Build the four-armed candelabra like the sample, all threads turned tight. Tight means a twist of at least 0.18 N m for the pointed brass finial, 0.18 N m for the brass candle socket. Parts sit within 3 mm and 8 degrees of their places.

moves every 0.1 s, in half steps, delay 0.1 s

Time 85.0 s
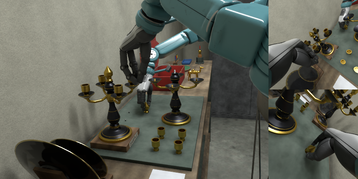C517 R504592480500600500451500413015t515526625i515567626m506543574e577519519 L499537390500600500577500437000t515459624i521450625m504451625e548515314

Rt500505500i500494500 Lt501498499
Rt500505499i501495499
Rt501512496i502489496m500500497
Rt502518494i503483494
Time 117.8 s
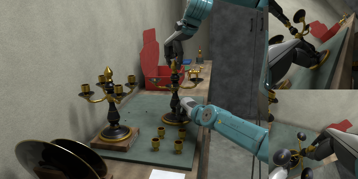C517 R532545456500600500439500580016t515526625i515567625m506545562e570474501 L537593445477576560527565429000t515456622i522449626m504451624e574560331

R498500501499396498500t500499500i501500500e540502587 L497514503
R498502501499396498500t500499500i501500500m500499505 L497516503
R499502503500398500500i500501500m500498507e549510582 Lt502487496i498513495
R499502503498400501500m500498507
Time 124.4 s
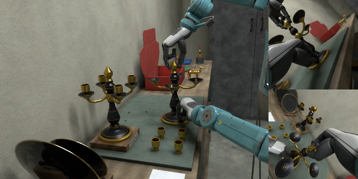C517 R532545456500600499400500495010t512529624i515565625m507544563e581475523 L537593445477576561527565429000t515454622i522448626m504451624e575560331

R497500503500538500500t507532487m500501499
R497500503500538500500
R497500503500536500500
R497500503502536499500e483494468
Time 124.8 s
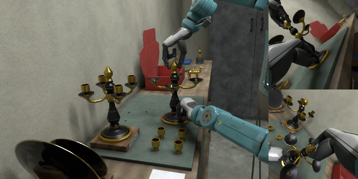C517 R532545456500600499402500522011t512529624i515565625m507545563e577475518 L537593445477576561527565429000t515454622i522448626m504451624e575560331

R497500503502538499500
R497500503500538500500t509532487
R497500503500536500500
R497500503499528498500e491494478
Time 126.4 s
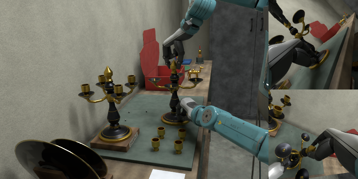C517 R532545456500600499430500572011t512529624i515564625m507545562e571475504 L537593445477576561527565429000t515453622i522448626m504451624e575561331

R498500501500494500500
hold
Rt513533486i502471487
hold
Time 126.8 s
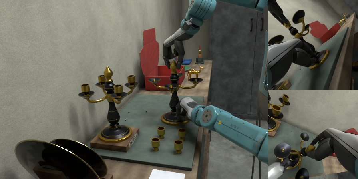C517 R532545457500600500429500571011t514529624i519565625m507545562e571475505 L537593445476576561527565429000t515453622i522448626m504451624e575561331

hold
Rt512533486i505473488 L502494489t502491497i498512495m500503499
L507488474t501500499i499501499m500497500
R498500501500502500500 L514478454t501509501i500494499m500491501
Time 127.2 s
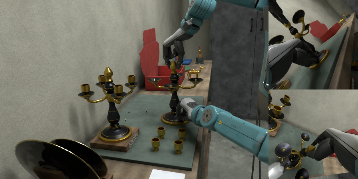C517 R532545457500600499429501570011t515529624i517564625m507545562e571475505 L537592444477577560527564428000t514455623i521449626m504451624e575559328

R497502499t510533486i503472488 L524480435t501512502i500491500
L524476435m500492501
L521476445i500496500
Ri505473489 L516478459
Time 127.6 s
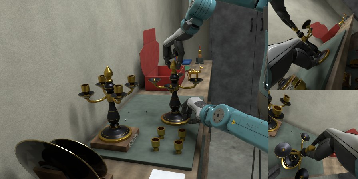C517 R532545457500600499429501570011t514529624i515564625m507545562e571475505 L541588432477577560527564428008t515465624i521440626m504442625e580554319

L511480472
L503488486
Ri503471488
hold
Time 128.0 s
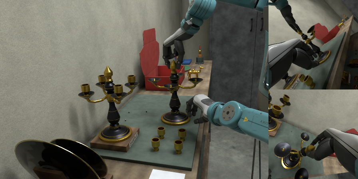C517 R532545457500600499429501571011t516529624i518565625m507545562e571475505 L544584426477577560527564428012t515467624i521440625m504440625e582549312

hold
Rt512533486i505473489 L500500500
hold
Lt500501500i500498501
Lt499511502i499487503m500507494
Lt499527502i497471502m501518476
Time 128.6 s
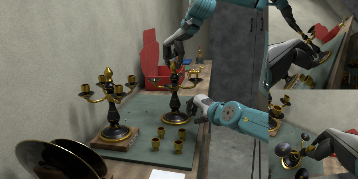C517 R532545457500600499429501570011t515529624i516565625m507545562e571475505 L544584426477577560527564428013t515467624i521438626m504440625e582549312

Lt500538500i496464499m502517460
Lt501532497i495469495m502507461
Lt501521496m501500477
hold
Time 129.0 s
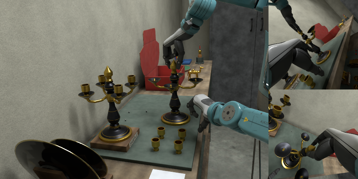C517 R532545457500600499429501570011t515529624i516565625m507545562e571475505 L544584426477577560527564428062t515506625i516399625m506458581e582549312

Lt500504499m500499496
hold
R500500500500500500500
hold
hold
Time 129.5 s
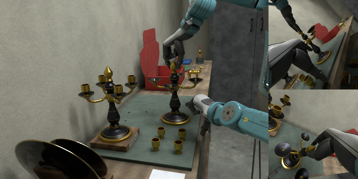C517 R532545457500600499429501570011t516529624i516565625m507545562e572475506 L544584426477577560527564428070t515512623i515398625m506456575e582549312

hold
R500500500500500500500
hold
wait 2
R497500499t509525491i503478492 L486496492489494494500t500498501i500502501
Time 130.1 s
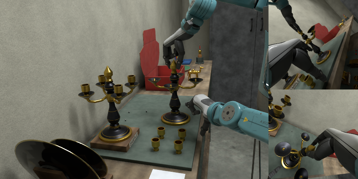C517 R532545457500600499428501569011t516529624i516565625m507545562e572475506 L544584426477577560527564428070t515512623i515398625m506456574e582549312

R496500500500504500500t503509498i500492498 L471490486480488488500t500492501i500508500
Rt500499500i500501500 L461488483475486484500t500488501i500511500
R497500499500502500500 L457490484474486482500t500487501i500510500
R497502499500500500500t501499500i500502500 L454492488472486483500i500510500
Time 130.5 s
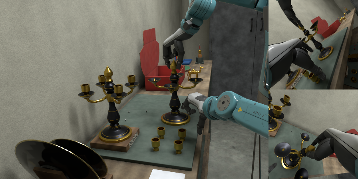C517 R532545457500600499429501570013t515527625i516566625m507545562e571475505 L539583423479585549537553424059t515506624i515407626m506456574e576545312

R501500502t501499500i500502500 L454494492473484485500i500511500
R513490517t501494500i500506500m500499502 L454498498473484485500t500497498i500510499
R526480535500502500500t501489499i500510500m500499506 L454500503472486483500t500492499i500504500
R530480561500500500500t500492500i499507500 L453502505472486483500t500490500i500504500
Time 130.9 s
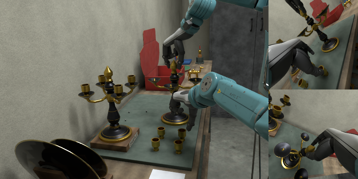C517 R533544458500600499429500570018t515524625i516569625m507545563e572474507 L529582420486595529551532420043t516496625i515420625m506456574e564542316

R526486584500496500500m499500506 L453504507473486485500t500494500i500501500
R518492598500482500500t499500500m499500506e566496599 L454506509475486484500t500497500i500507499m500500499
R515498599500468500500e583500605 L459506510477486485500t499500500i500501500m500500499
R512500598502462499500m500500503 L469508508484490491500t500496500m499500500
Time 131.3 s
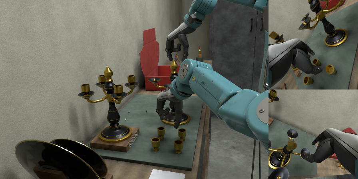C517 R538541474500600499425500566029t515516625i515576625m506544571e582473523 L520583421496600508561509422032t516487624i515424625m506456574e554543327

R512498598502460499500 L478508504490496497500t500497500i500501500m500500501
R514494597500460500500 L487506501t501491499i501509499m500500498
R516494597500462500500 L496502500t500499500i500501500m501500500
R516494597502464499500e616528556 Lt499500500i500496500m500500501
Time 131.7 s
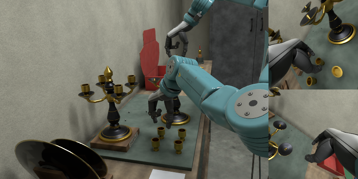C517 R541540497500600499408500539028t515517624i515576625m506544574e611479548 L515585422500600500565500424023t516481624i516429625m506456573e549544333

R514492593502464499500 Lt499502500
R513490583500466500500
R514494574500470500500
R509492563502474499500
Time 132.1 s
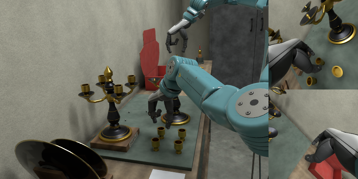C517 R544539514500600499402500517028t515517624i515576625m506544574e627484554 L515585422500600500565500424028t515483624i516424625m506457575e550544333

R509492550502480499500
R506494538502484499500
R504496528500488500500
R504498516
